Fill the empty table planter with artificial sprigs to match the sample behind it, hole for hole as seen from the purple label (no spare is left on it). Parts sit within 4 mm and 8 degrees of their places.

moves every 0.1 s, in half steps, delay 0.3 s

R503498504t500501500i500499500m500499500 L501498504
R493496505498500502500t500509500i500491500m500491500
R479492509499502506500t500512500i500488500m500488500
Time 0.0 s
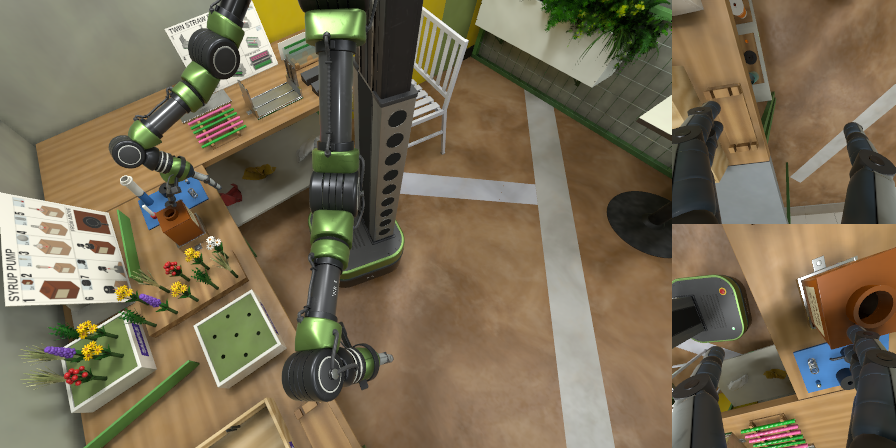C559 R371694395500600500406500467126t500425646i512574647m488574647e411614452 L498688265500600500594500533126t500575645i512426647m488426647e491631345

R460486514498504512500t500511500i500489500m500489500
R442480519499506518500t500510499i500490499m500490499
R423472526498508525500t500511500i500489500m500489500
R405464530498510531500t500511500i500489500m500489500
R394454536497512537500t500512500i500488500m500488500
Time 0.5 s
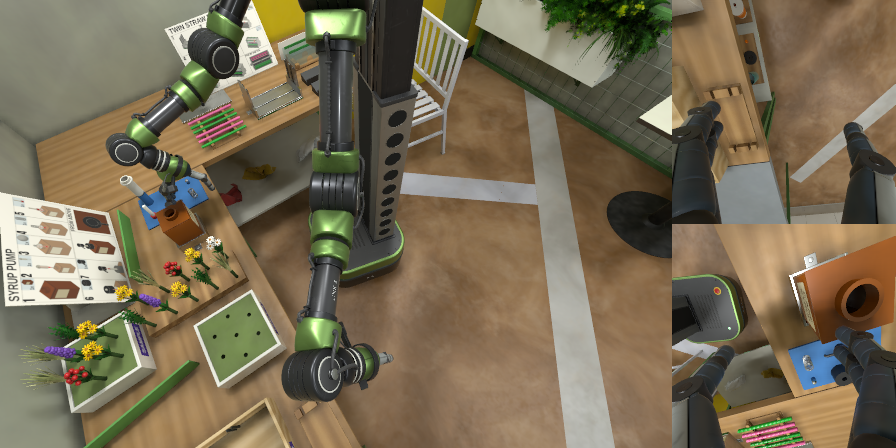C559 R367692396496600499405496468106t500438646i512561647m488561647e410614452 L498688265500600500594500533126t500575645i512426647m488426647e491631345

R386446537498512541500t500511500i500489500m500489500
R389438539498512543500t500511500i500489500m500489500
R390430539499512545500t500511500i500488500m500488500
R400426535499512545500t500512500i500488500m500488500
R412426531498510543500t500512500i500488500m500488500
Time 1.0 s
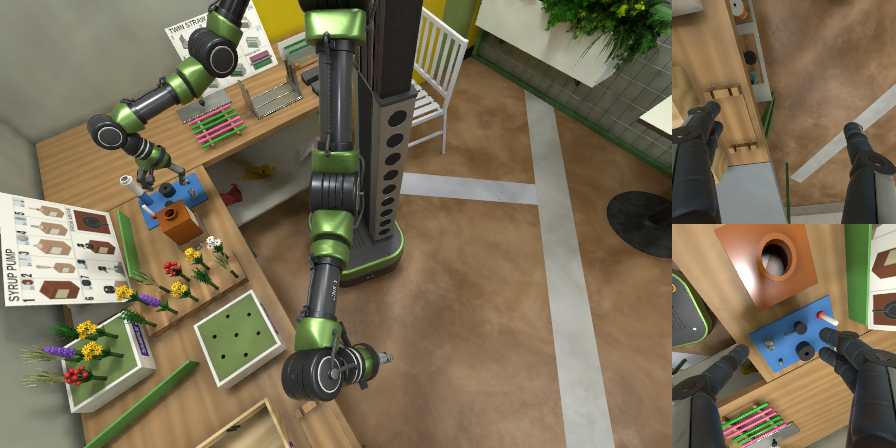C559 R347685402474597499407475475071t500455646i512544647m488544647e408616457 L498688265500600500594500533126t500575645i512426647m488426647e491631345

R427430527500508538500t500512500i500488500m500488500
R445438522501506532500t500512500i500488500m500488500
R460448516500506526500t500509498i500493499m500493499
R470458513499504520500t500504500i500496500m500496500
R481470509500502514500t500507498i500494498m500494498
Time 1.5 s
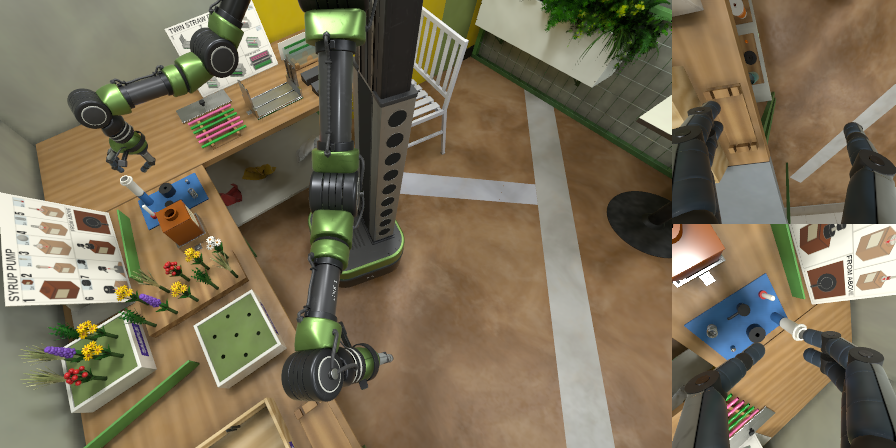C559 R327670408448585501416449482036t500473646i512526647m488526647e407619461 L498688265500600500594500533126t500575645i512426647m488426647e491630345

Rt500515495i500488496m500488496
Rt500504499i500497499m500497499
Rt500495502i500503502m500503502
hold
hold
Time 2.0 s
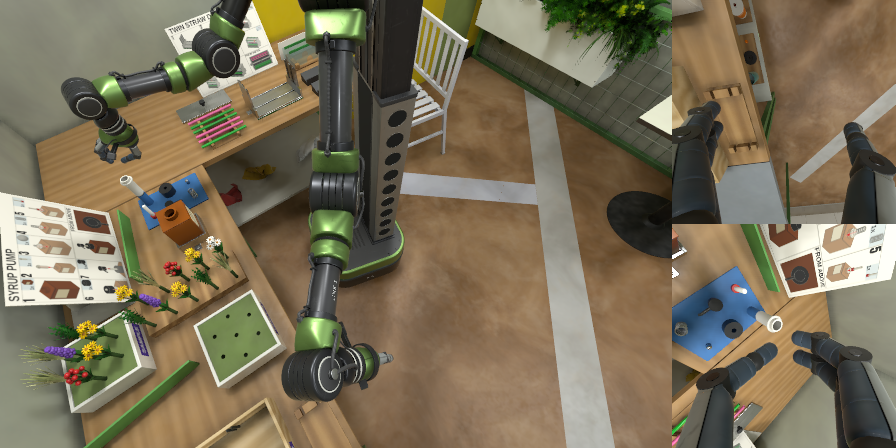C559 R322664410439579502422440483009t500488642i512514644m488514644e408620461 L498688265500600500594500533126t500575645i512426647m488426647e491630345

hold
hold
R503498506
hold
hold
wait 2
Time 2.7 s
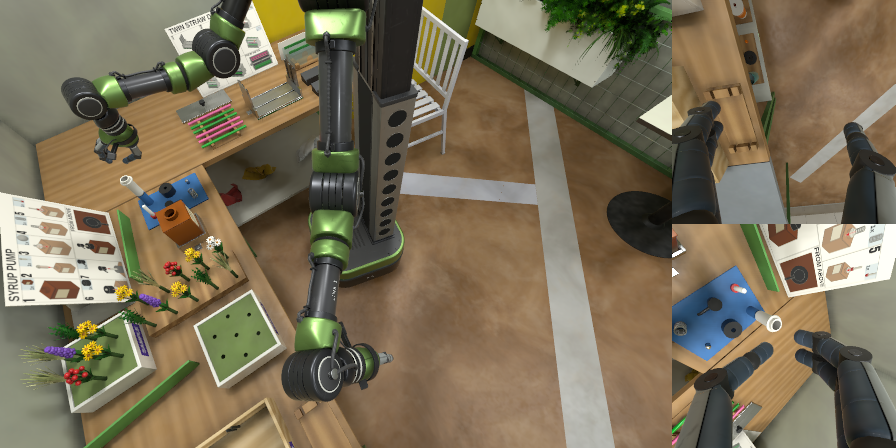C559 R322664410438579502422440483022t500480645i512519647m488519647e408620461 L498688265500600500594500533126t500575645i512426647m488426647e491630345

B500500502
B501500508
B502501515
L502498502 B502502523
B503502531
B504503539
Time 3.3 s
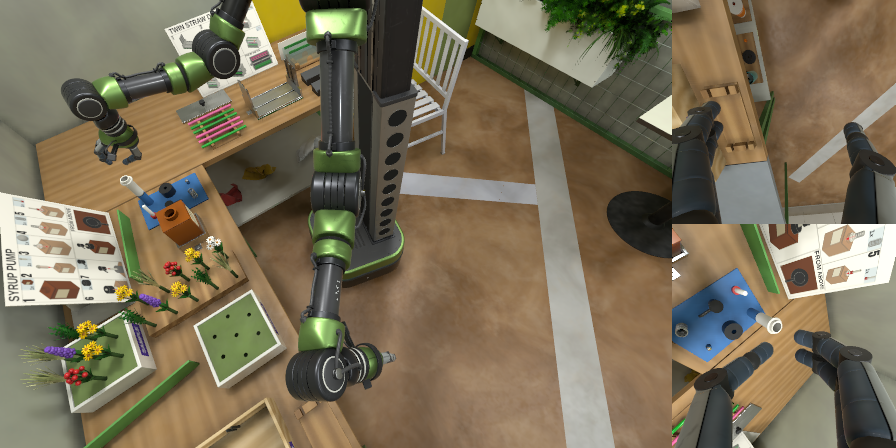C559 R322664408438579502422440483022t500480645i512519647m488519647e408620461 L500688265500600500594500534126t500575645i512426647m488426647e492630345

B505503546
B505504552
B506504558
B506504564
B506504570
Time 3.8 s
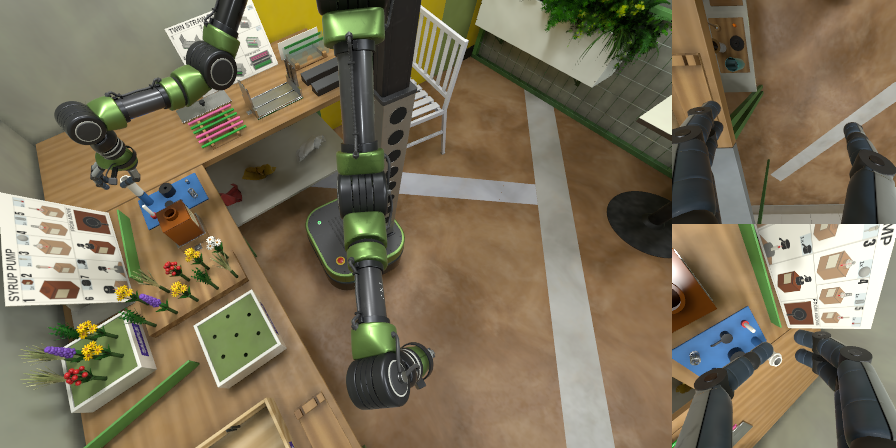C559 R330664382439579493425440472022t500480645i512519647m488519647e407620448 L526688265500600500588500547126t500575645i512426647m488426647e505630343

B507505574
B508506578
B508506581
R500498502 L500498502 B508506583
B508506585
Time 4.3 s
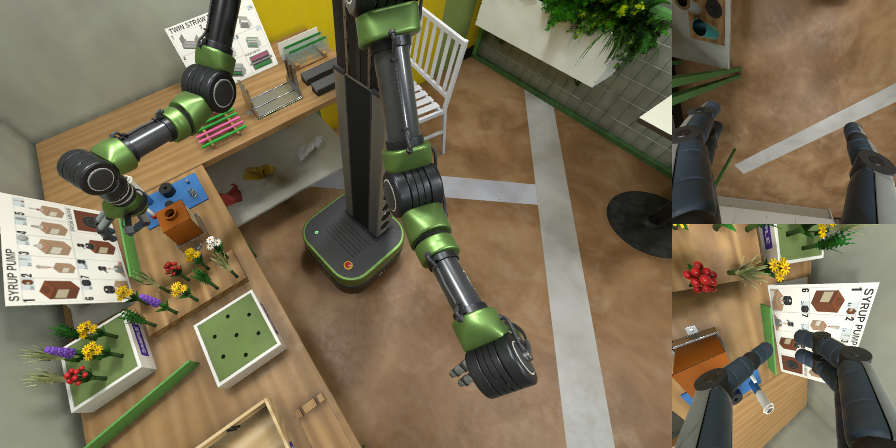C559 R352663340442579478435440454022t500480645i512519647m488519647e411620424 L571688275500600500574500567126t500575645i512426647m488426647e530630345

B508506586
B508506586
B509506586
B509506585
B508506583
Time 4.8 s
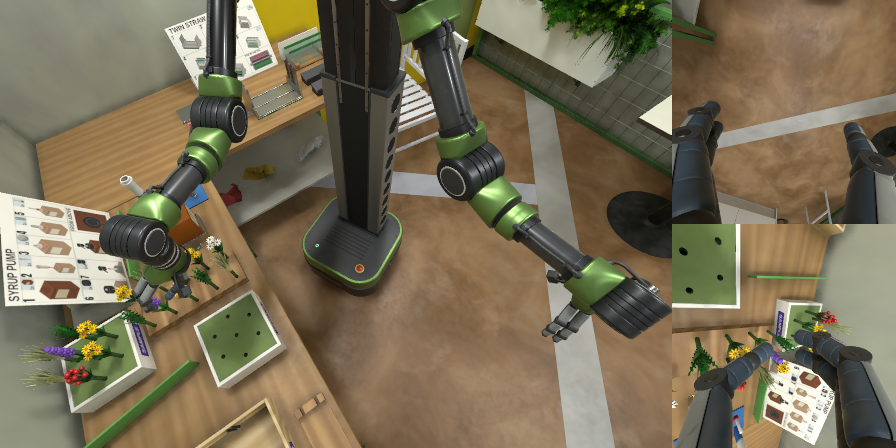C559 R393664296452579462452440436022t500480645i512519647m488519647e423620395 L622688301500600500550500587126t500575645i512426647m488426647e561630356

B507506580
B507505577
B507505572
B507504568
B506504562
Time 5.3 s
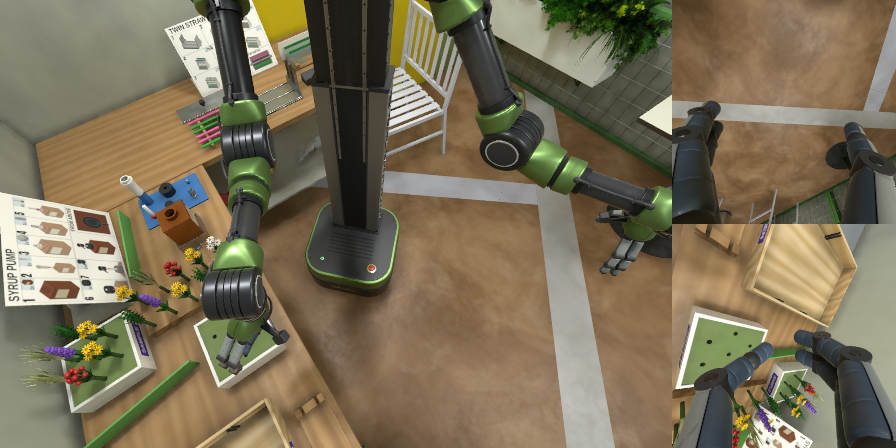C559 R440664270464579450471440426022t500480645i512519647m488519647e444620371 L658688337500600500525500597126t500575645i512426647m488426647e587630376

B506504557
B505504550
B504503544
B503502536
B503502529
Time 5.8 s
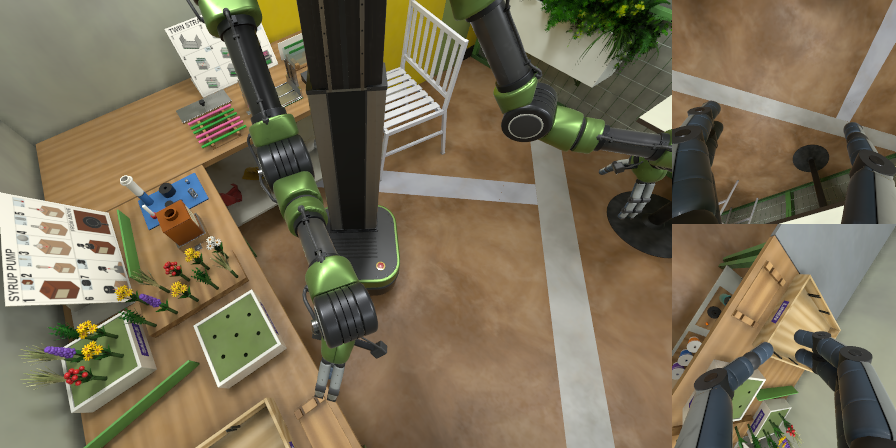C559 R488663258478579442491440421022t500480645i512519647m488519647e465620357 L682688379500600500499500600126t500575645i512426647m488426647e602631396

B502501521
B502501514
hold
hold
hold
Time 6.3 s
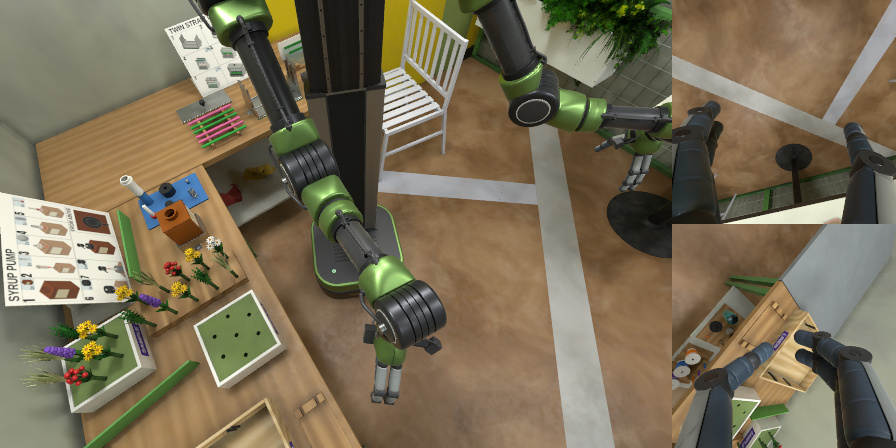C559 R510663257485579440500440420022t500480645i512519647m488519647e477620352 L689688399500600500488500599126t500575645i512426647m488426647e608631408

hold
hold
R485508496499498504500
R470518490497496509500
R447530484494494515500
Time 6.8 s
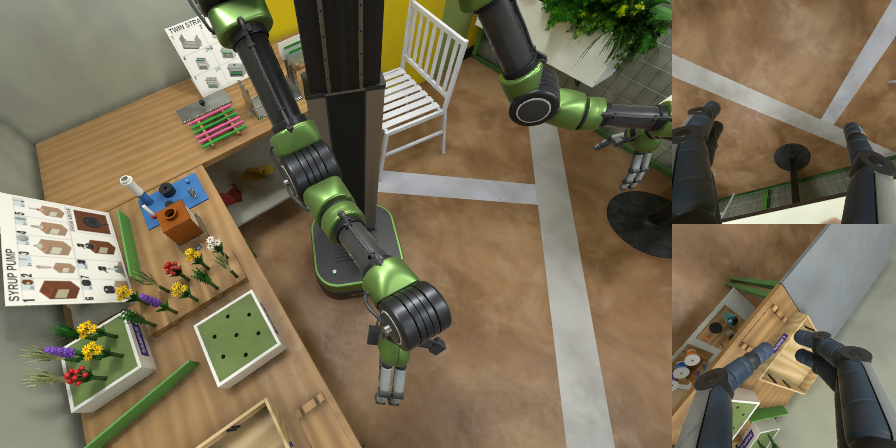C559 R511663256485579440501440420022t500480645i512519647m488519647e478620351 L689688400500600500487500599126t500575645i512426647m488426647e609630409

R426538481493492519500
R402542480494490525500
R380542484495486531500
R366540486495484537500
R359536489496482539500
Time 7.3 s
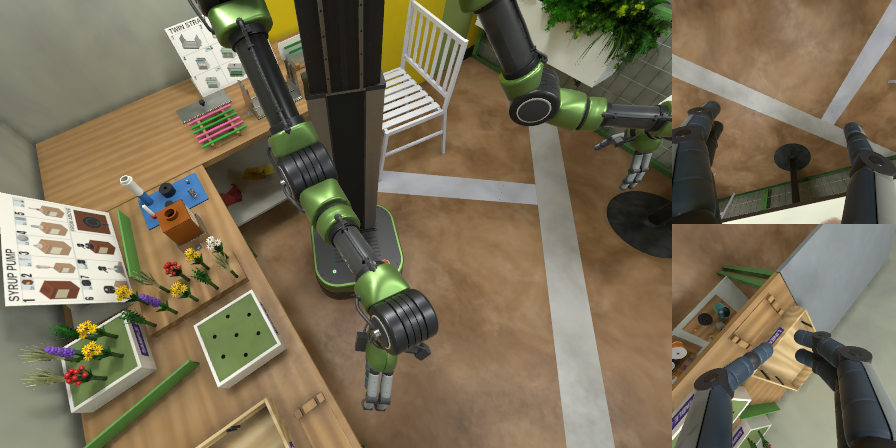C559 R503668253481576437508438422022t500480645i512519647m488519647e476621352 L689688400500600500487500599126t500575645i512426647m488426647e609630409

R355532489496482541500
R353530492496482541500
R351526494494482541500
R352524496494480541500
R350520498494478541500
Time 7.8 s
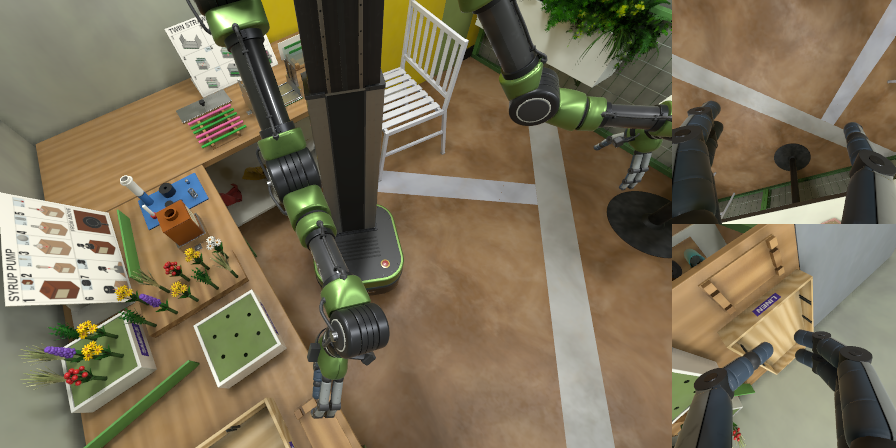C559 R476676250471568432533441426022t500480645i512519647m488519647e468627355 L689688400500600500487500599126t500575645i512426647m488426647e609630409

R350516500494476541500
R349512502494474541500
R349508504492474542500
R349504506492474542500
R350500508494472541500
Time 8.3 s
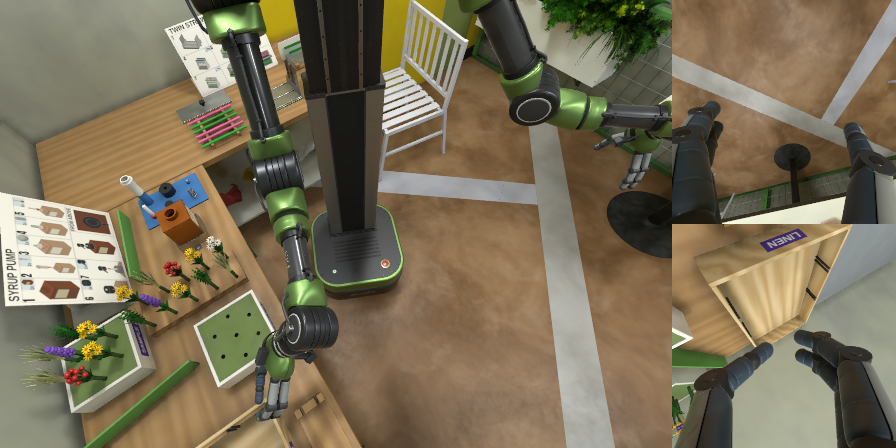C559 R449680248464557426556450434022t500480645i512519647m488519647e458634362 L689688400500600500487500599126t500575645i512426647m488426647e609630409

R350496510494472541500
R350492512496470541500
R351488516494470543500
R351484518496470543500
R354480522496470543500
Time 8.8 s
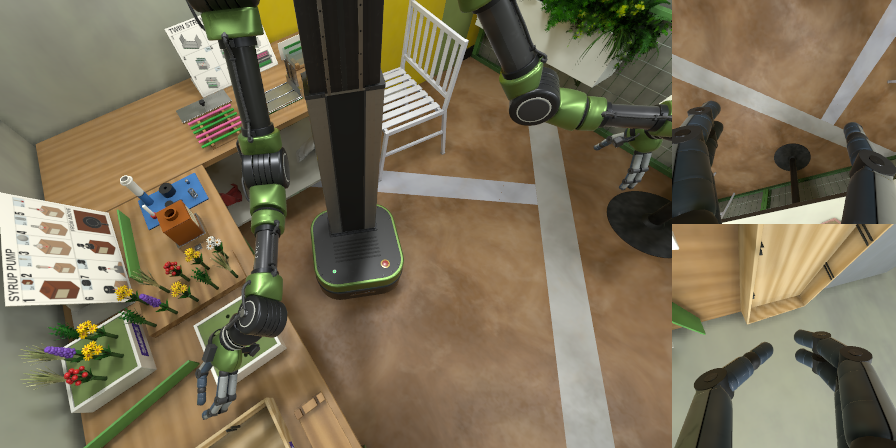C559 R416681249465543416581469451022t500480645i512519647m488519647e447641372 L689688400500600500487500599126t500575645i512426647m488426647e609630409

R354474524498468541500
R356468526498468541500
R357466529500468540500
R358464535502468540500
R357464542504468540500
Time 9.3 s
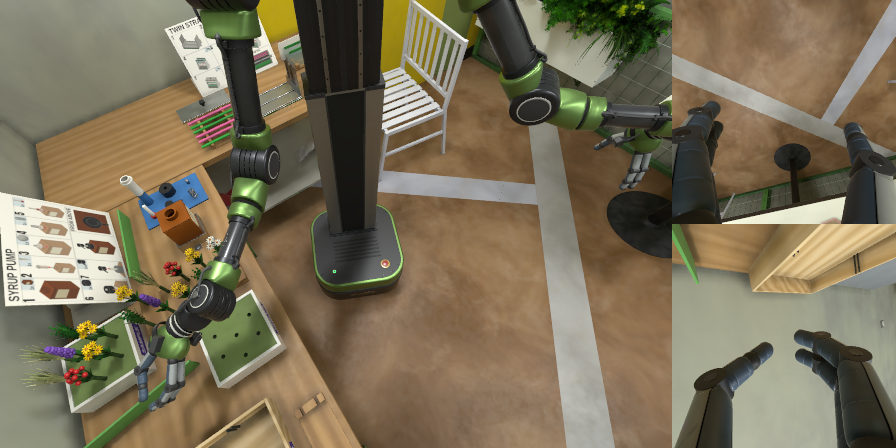C559 R387677252474532409595494470022t500480645i512519647m488519647e439644380 L689688400500600500487500599126t500575645i512426647m488426647e609630409

R361468555508470537500
R369474570509470535500
R384488592513472530500
R401498608514474526500
R415510624515478522500
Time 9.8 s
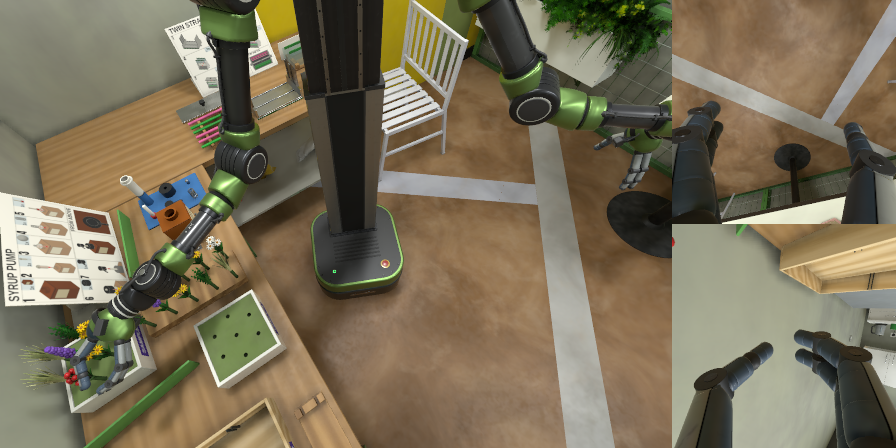C559 R359670259486529405597521493022t500480645i512519647m488519647e429644383 L689688400500600500487500599126t500575645i512426647m488426647e609630409

R426516630519480517500
R435520635520480515500
R439522636522482513500
R442526638524482513500
R444526638526484510500
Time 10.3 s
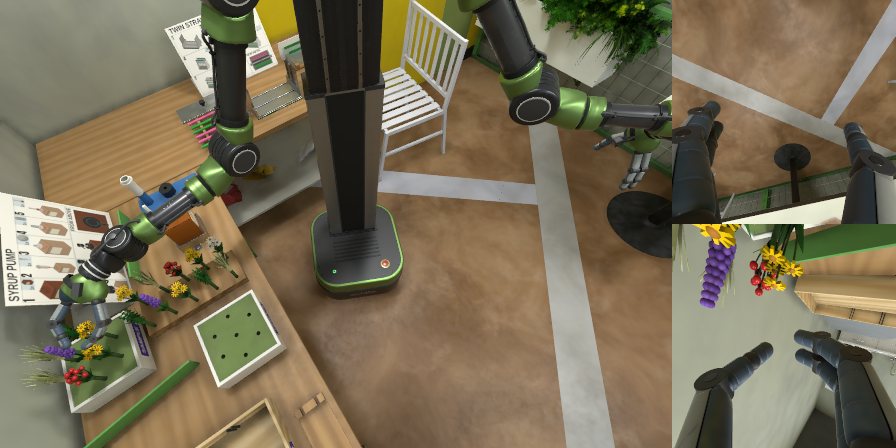C559 R341671281497538407592538512022t500480645i512519647m488519647e423644391 L689688400500600500487500599126t500575645i512426647m488426647e609630409

R448526637528482510500
R454530638530482510500
R466542637532482509500
R481556630533482507500
R505574617535482507500
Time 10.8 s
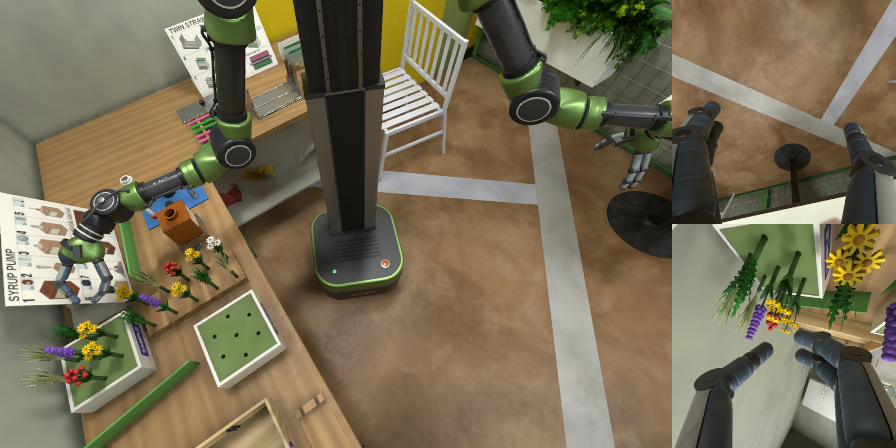C559 R330676308504553415586541530022t500480645i512519647m488519647e420645399 L689688400500600500487500599126t500575645i512426647m488426647e609630409

R527590599535480505500
R548596578533480505500
R561594558529480504500
R566580537525484502500
R560564521518486501500
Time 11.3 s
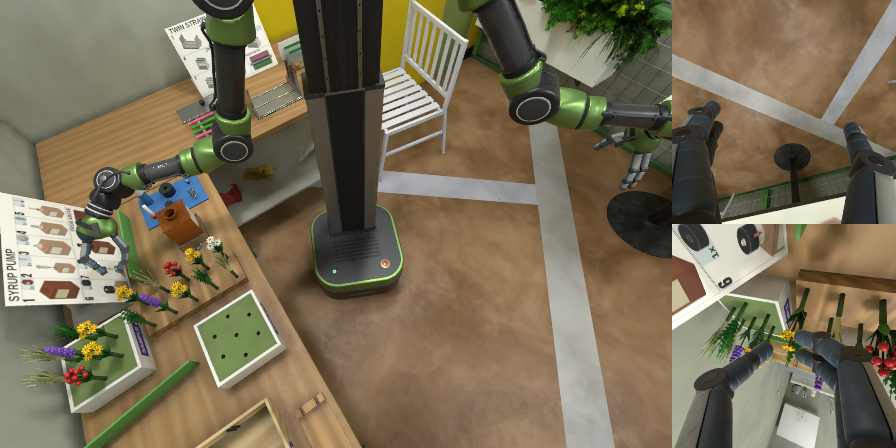C559 R329690332510571431579537549022t500480645i512519647m488519647e419645404 L689688400500600500487500599126t500575645i512426647m488426647e609630409

R552548510514488500500
R541534506510490501500
R527522504
hold
hold
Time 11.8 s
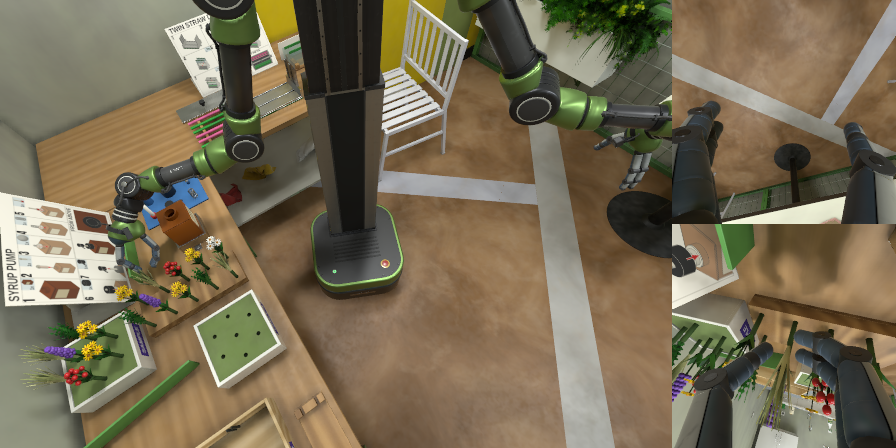C559 R340704339515581443573530562022t500480645i512519647m488519647e425647406 L689688400500600500487500599126t500575645i512426647m488426647e609630409

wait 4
R500500500
hold
hold
hold
R491502495
R486504488500502500500
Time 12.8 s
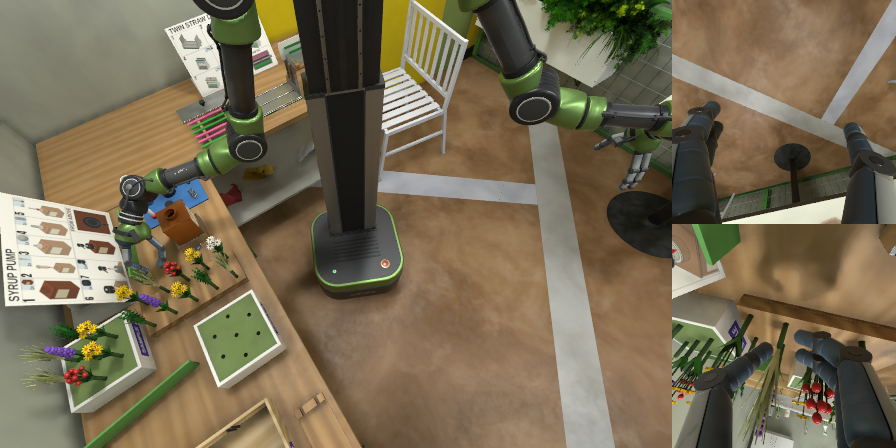C559 R344707339517582445571529564022t500480645i512519647m488519647e428648406 L689688400500600500487500599126t500575645i512426647m488426647e609630409

R496512474
R513522466
R525532462
R525534462
R519530465
R512526470
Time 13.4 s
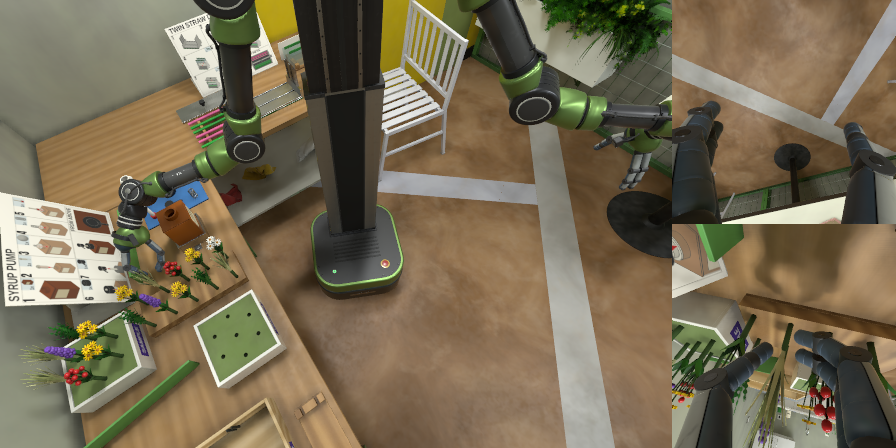C559 R344709335516582445571528564022t500480645i512519647m488519647e426647405 L689688400500600500487500599126t500575645i512426647m488426647e609630409

R509520476
R505516481
R504510487
hold
hold
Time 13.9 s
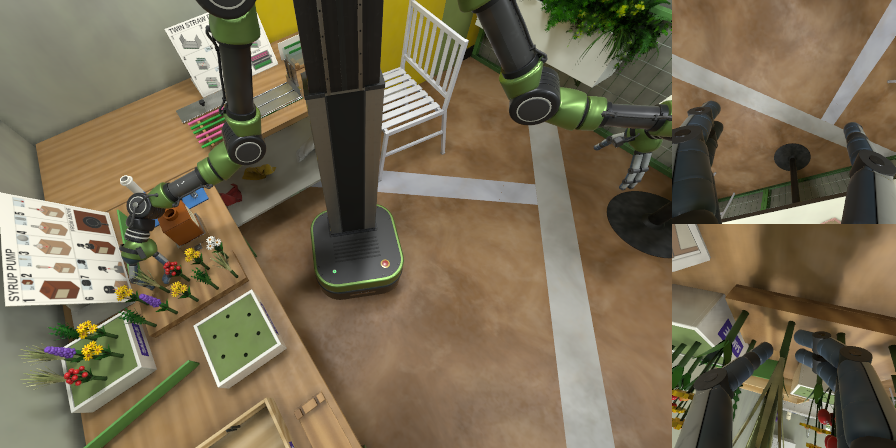C559 R348714328516582445572528564022t500480645i512519647m488519647e426647403 L689688400500600500487500599126t500575645i512426647m488426647e609630409

hold
hold
Rt500505500i500494500m500494500
R498502502
Rt500505500i500494500m500494500
Rt500505500i500494500m500494500
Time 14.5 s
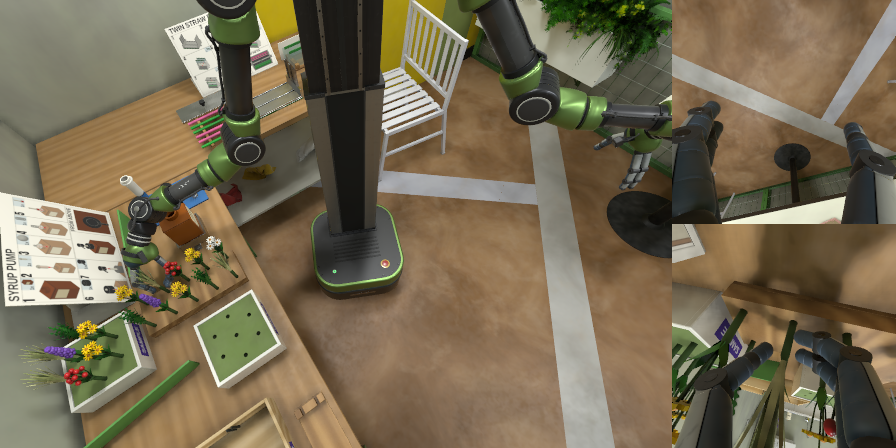C559 R348716326516582445572529564022t500480645i512519647m488519647e426647403 L689688400500600500487500599126t500575645i512426647m488426647e609630409

Rt500505500i500494500m500494500
Rt500505500i500494500m500494500
Rt500505500i500494499m500494499
Rt500502499i500498499m500497499
Rt500503498i500499499m500496498
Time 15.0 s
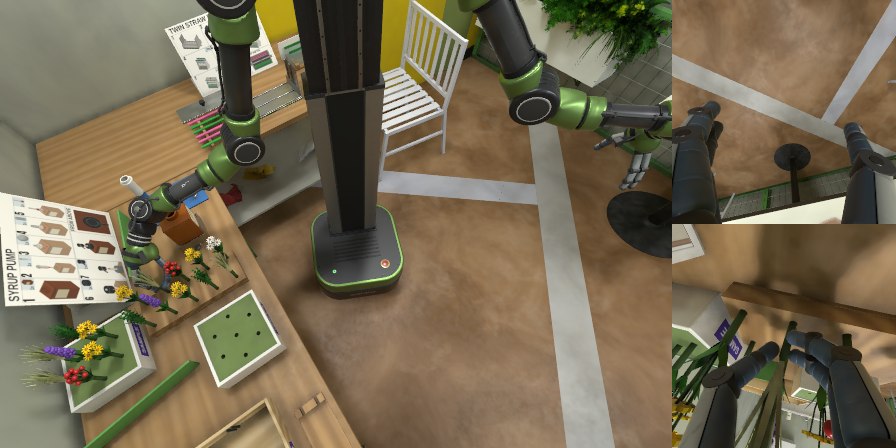C559 R348716327516582445572529564006t500487646i512511647m488511647e426647403 L689688400500600500487500599126t500575645i512426647m488426647e609630409

hold
Rt500504499i500498500m500494498
R498496502
R498482502
R500466502
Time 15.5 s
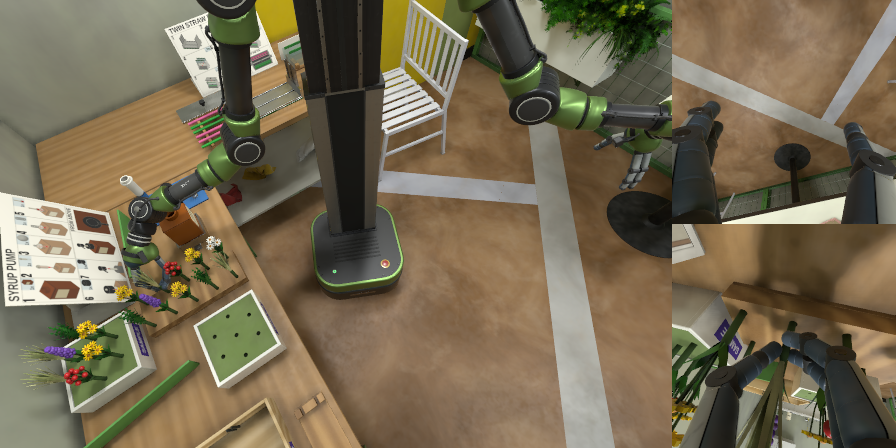C559 R348716327516582445572529564001t500489645i512506646m488510647e426647403 L689688400500600500487500599126t500575645i512426647m488426647e609630409

R500442502
R497424505498498498500
R487404518
R478388530500494500500
R484376527500490500500
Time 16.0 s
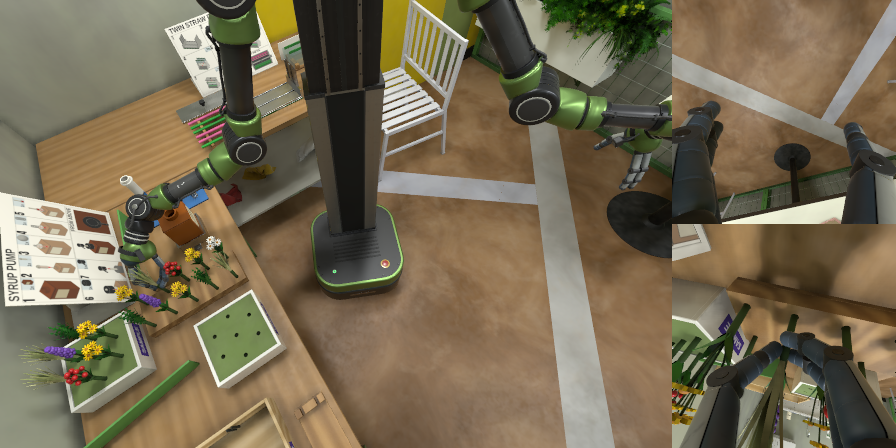C559 R348712327516582445572528564000t500490646i512504646m488510648e427647403 L689688400500600500487500599126t500575645i512426647m488426647e609630409

R498370512500484500500
R523372491500478500500
R546380473500472500500
R575398462502468498500
R597418457501466496500
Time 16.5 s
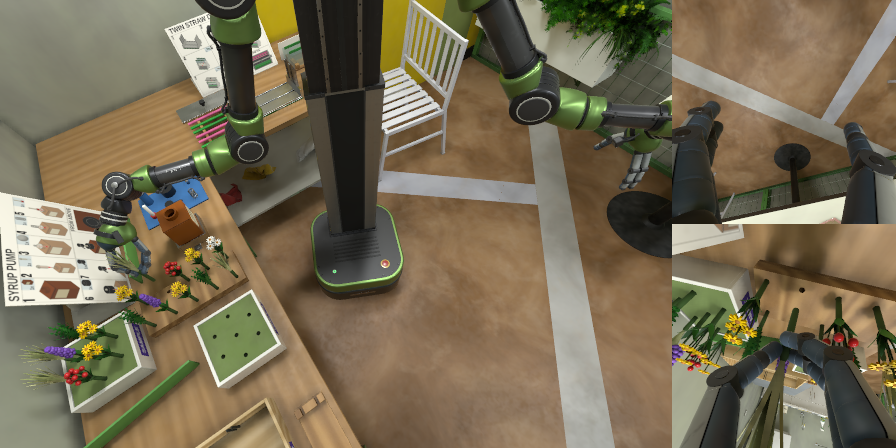C559 R346690330518582446568529567000t500490646i512504646m488510648e428648405 L689688400500600500487500599126t500575645i512426647m488426647e609630409

R610444449501466496500
R614468436501466496500
R608490421499468496500
R602508410499468496500
R592522401497470496500
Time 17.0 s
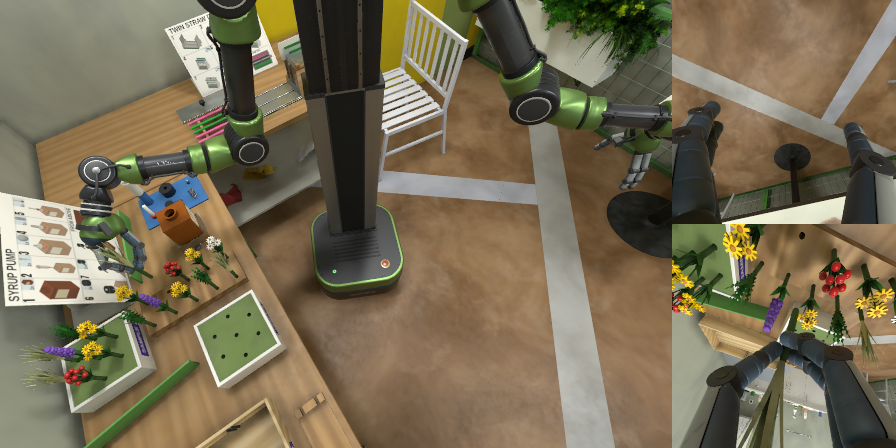C559 R361670323529582451553528580000t500490646i512504646m488510648e428648403 L689688400500600500487500599126t500575645i512426647m488426647e609630409

R588532398498472498500
R584540397498472500500
R582546397498474500500
R580554399498476500500
R578558401496478501500
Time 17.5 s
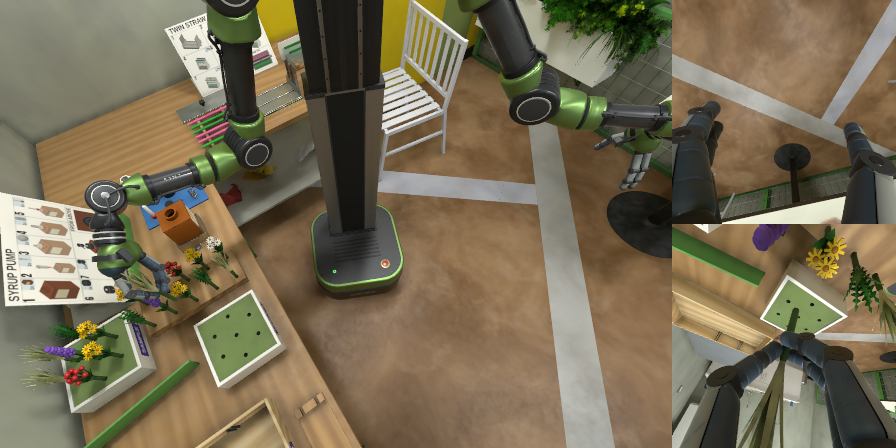C559 R380671307540582459537527589000t500490646i512504646m488510648e430647398 L689688400500600500487500599126t500575645i512426647m488426647e609630409

R572566410496480501500
R561568422496482501500
R546568443498486500500
R531566461
R515558480
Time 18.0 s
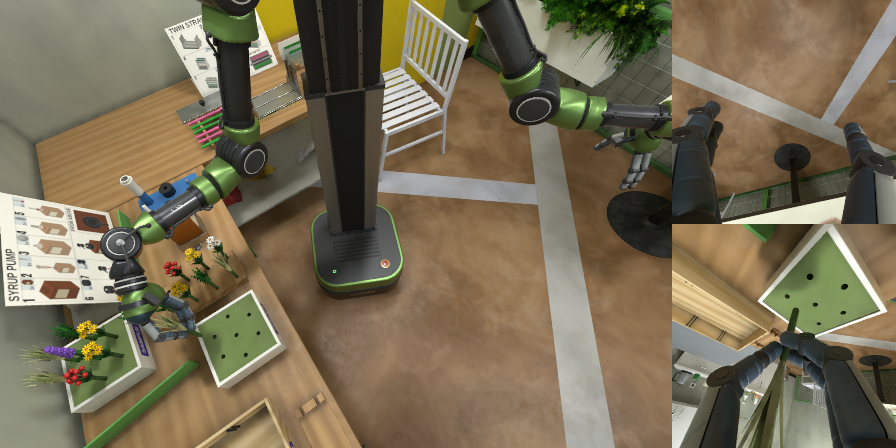C559 R397681286546582466521528594000t500490646i512504646m488510648e428645389 L689688400500600500487500599126t500575645i512426647m488426647e609630409

R507548493
R500530500
hold
hold
hold
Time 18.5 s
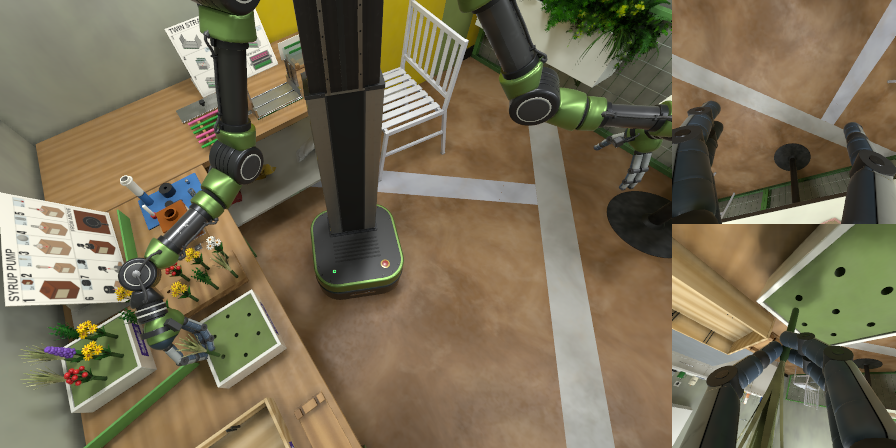C559 R405695276549581469513528595000t500490646i512504646m488510648e426643383 L689688400500600500487500599126t500575645i512426647m488426647e609630409

hold
R498502500
R498506500
R498508500
R500510502
R500512502
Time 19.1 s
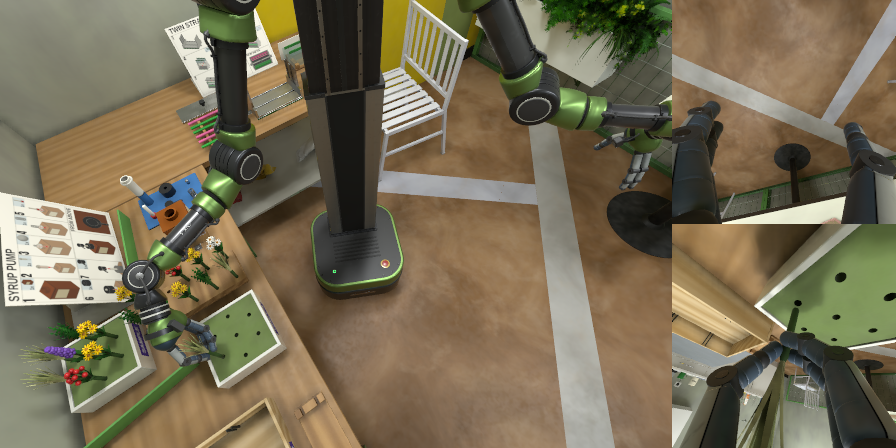C559 R405697276549581469514529595000t500490646i512504646m488510648e426643383 L689688400500600500487500599126t500575645i512426647m488426647e609630409

R500512502
R498514502
R498514502
R498514502
R498514500
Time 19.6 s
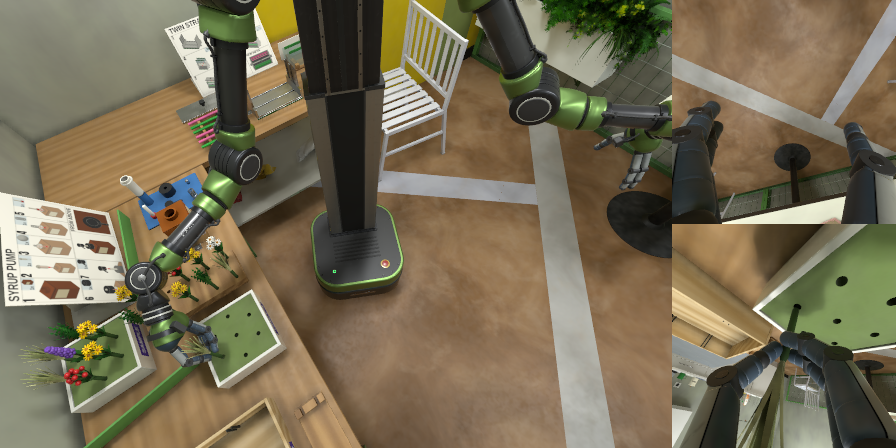C559 R405699276549581468514529595000t500490646i512504646m488510648e426643382 L689688400500600500487500599126t500575645i512426647m488426647e609630409

R498514500
R498514500
R498514502
R498514502
R498514502
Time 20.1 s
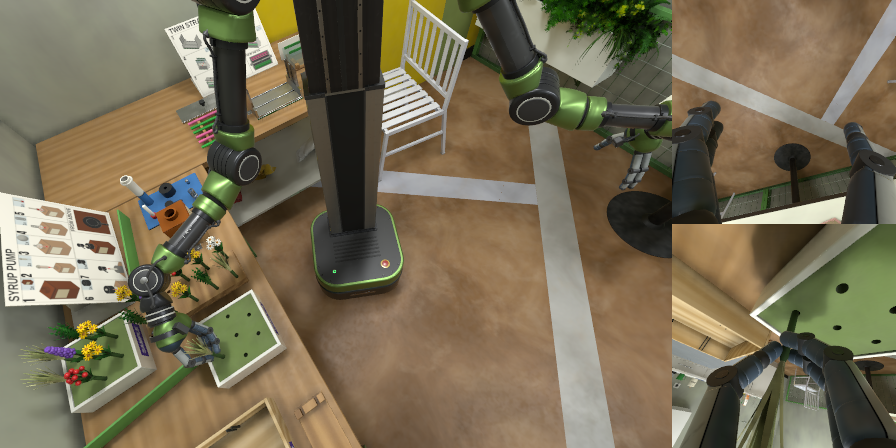C559 R405702276549581469514529595000t500490646i512504646m488510648e426642381 L689688400500600500487500599126t500575645i512426647m488426647e609630409

R498512500
R498512502
R498514502
R498514502
R498514502
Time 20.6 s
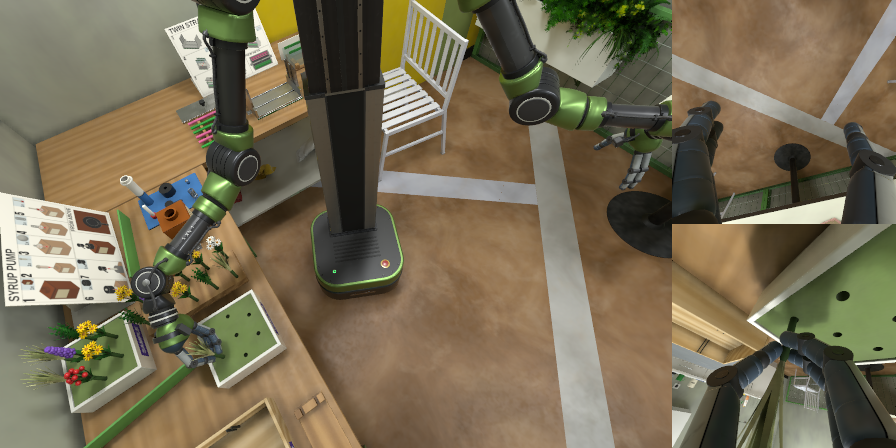C559 R405705276549581468514529595000t500490646i512504646m488510648e425642381 L689688400500600500487500599126t500575645i512426647m488426647e609630409

R500512502
hold
hold
R498502502
hold
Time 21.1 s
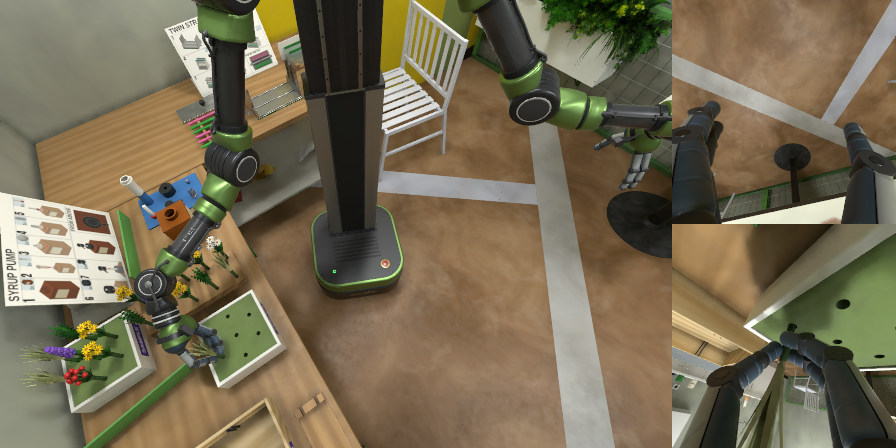C559 R405708276549581468514529595000t500490646i512504646m488510648e425642380 L689688400500600500487500599126t500575645i512426647m488426647e609630409

hold
Rt500502500m500495498
Rt500501500m500498499
Rt500499500i500501500m500501500
Rt500498499i500503500m500503500
Rt500497499i500504500m500504500
Rt500496500i500505500m500504500
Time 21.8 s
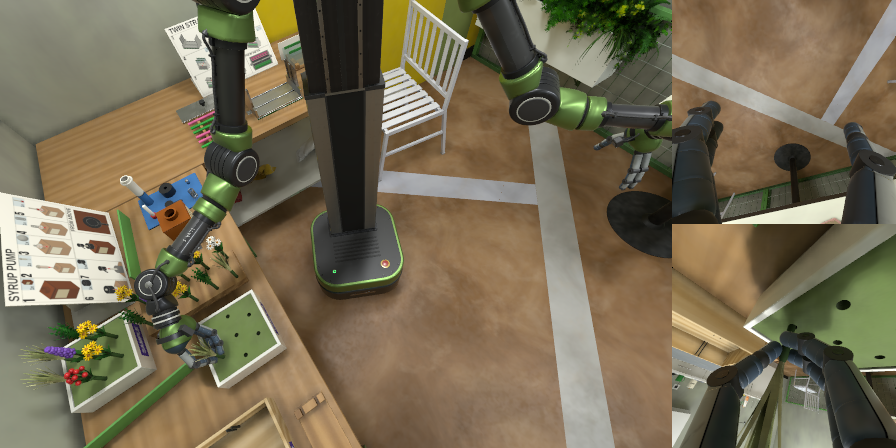C559 R405708276549581468514529595001t500489646i512504646m488509648e425641380 L689688400500600500487500599126t500575645i512426647m488426647e609630409

Rt500491500i500512500m500509499
Rt500493500i500511500m500507499
hold
Rm500502500
R496498503i500502501
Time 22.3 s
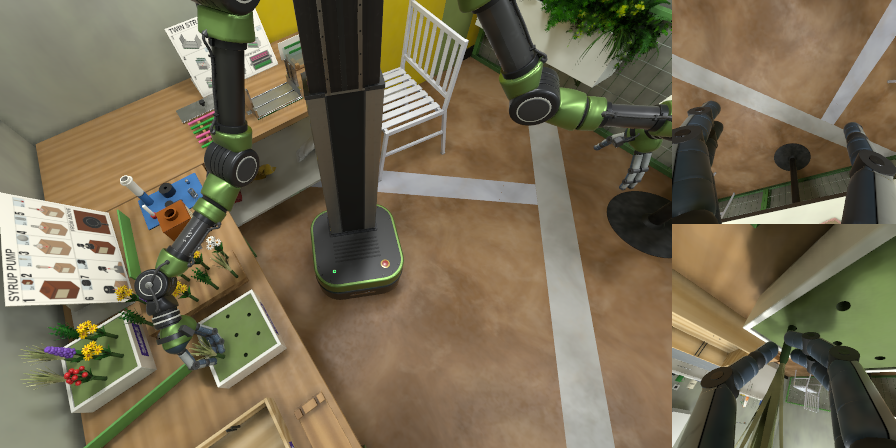C559 R405708276549581469514529595009t500485646i512509646m488514648e425641380 L689688400500600500487500599126t500575645i512426647m488426647e609630409

R485494510
R471486521500498500500
R454468529500498502500
R440448533500496502500
R433420536501492504500
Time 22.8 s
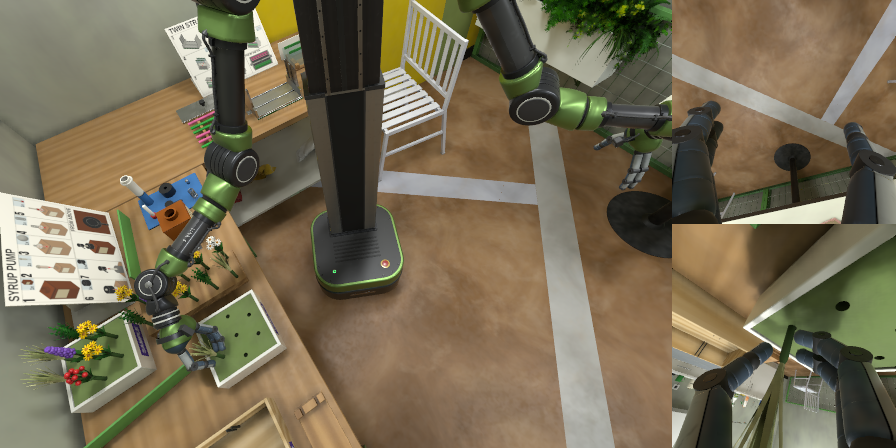C559 R405708276549581469513529595023t500479645i512519647m488520647e424642380 L689688400500600500487500599126t500575645i512426647m488426647e609630409

R430400543503488504500
R430396561503486504500
R432404583502488502500
R433420605500490500500
R433432617
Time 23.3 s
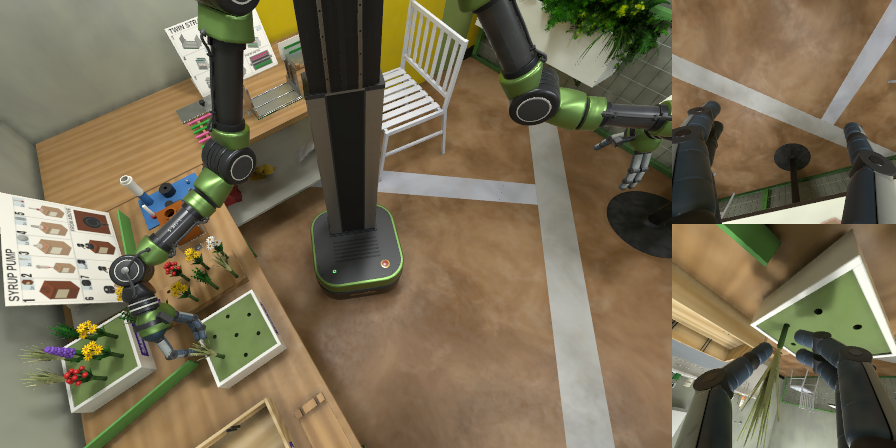C559 R394697282548582470509529595023t500479645i512519647m488520647e422642382 L689688400500600500487500599126t500575645i512426647m488426647e609630409

R432446625499494496500
R430458628
R422472627
R415484624
R407502619502502498500
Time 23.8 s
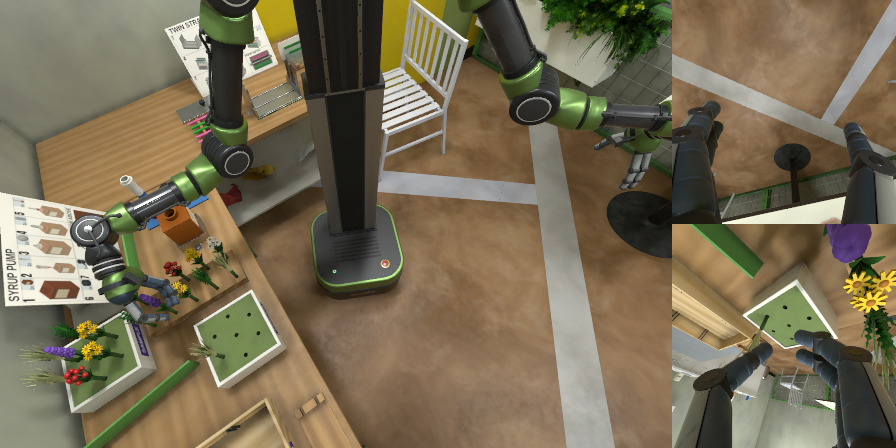C559 R380681302549583473503529596023t500479645i512519647m488520647e419643390 L689688400500600500487500599126t500575645i512426647m488426647e609630409

R401520612
R398542604500504500500
R405562595500504500500
R425590578500504502500
R452612556500506502500
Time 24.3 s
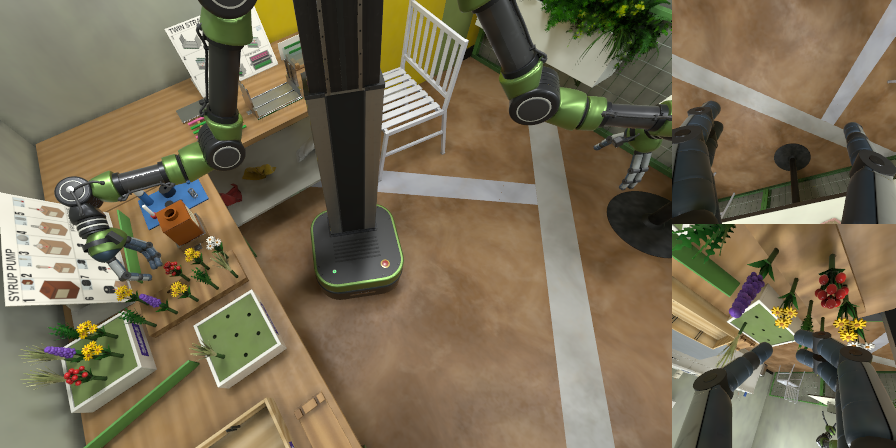C559 R364678326550582473504528596023t500479645i512519647m488520647e413642396 L689688400500600500487500599126t500575645i512426647m488426647e609630409

R490626528
R519624503500504502500
R541606488
R547584479500502500500
R545560479
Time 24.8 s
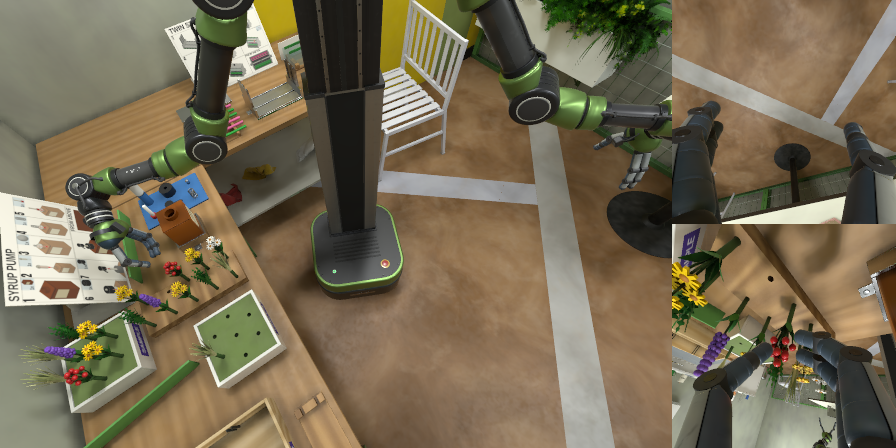C559 R350694340550582472507529595023t500479645i512519647m488520647e404639399 L689688400500600500487500599126t500575645i512426647m488426647e609630409

R539544480
R530530483
R524522486
R515512494
hold
